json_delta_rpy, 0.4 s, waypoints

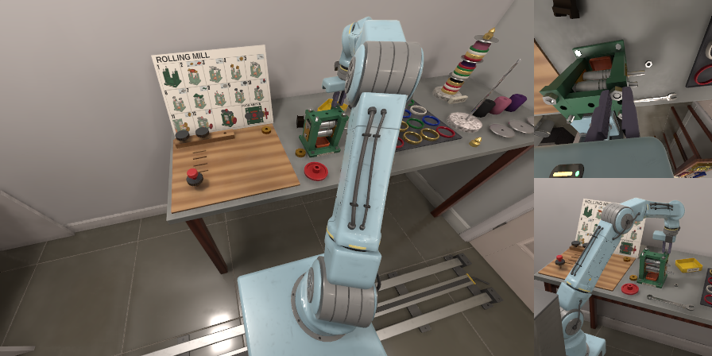R 593 -250 164, 0 0 -100, 7 -100 0, 16. Base. Camera 13 166 557, 61 -16 -78, -25 -97 0

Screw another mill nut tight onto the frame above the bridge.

{"arm": {"position": {"x": -6.0, "y": 2.0, "z": -1.1}, "rotation": {"roll": 0.0, "pitch": 0.0, "yaw": -45.5}, "grip": 0.00}}
